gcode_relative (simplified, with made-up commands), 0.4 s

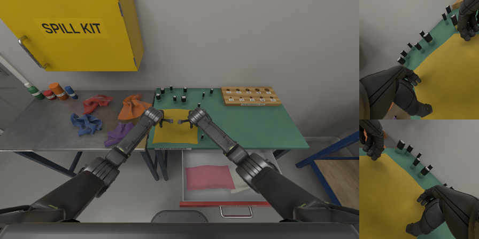R 607 -67 856, 3 0 -100, 100 0 3, 53, tips 13 6 105, 17 72 105, 3 72 105, -11 72 102, -23 74 91. L 612 105 855, 3 0 -100, -100 0 -3, 53, tips 13 -7 104, 17 -72 105, 3 -72 105, -11 -72 102, -23 -74 92. Base. Head 0 52. Camera 130 0 1496, 61 0 -79, 0 -100 0

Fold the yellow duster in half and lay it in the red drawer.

T1 G91 G1 X0.0 Y-0.2 Z-15.8 A0.0 B0.0 C0.0 S53.1
T2 G91 G1 X0.0 Y0.2 Z-15.2
